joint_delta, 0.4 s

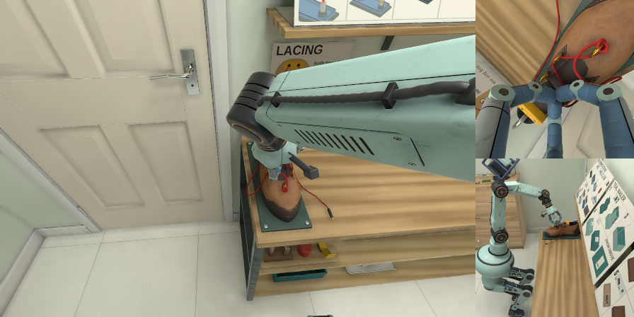R joints -28 -8 113 -44 56 -46, 442 69 934, 43 -33 -84, -2 93 -37, 1, tips 0 -6 132, 8 5 133, -8 5 133. Torso joints 60. Base. Head -5 46. Camera 91 203 1305, 70 -6 -72, -8 -100 0

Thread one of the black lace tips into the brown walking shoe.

R528499510504473482499t500501499i496498497m504497497 B500500500 E499500
